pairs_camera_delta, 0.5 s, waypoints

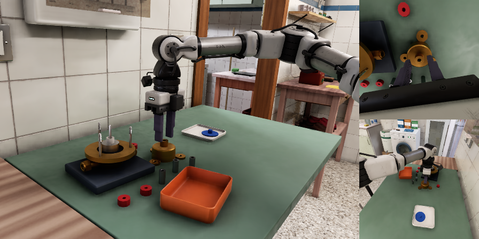R -41 41 753, -5 96 28, 57 -20 80, 36. Base. Camera 1183, 5 -96 -29

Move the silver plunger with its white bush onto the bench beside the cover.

position x=-69 y=-57 z=-83 rotation rx=-0.4 ry=+6.7 rz=+2.0 grip=-15 | base forward=+0 left=+0 turn_left=+0.0
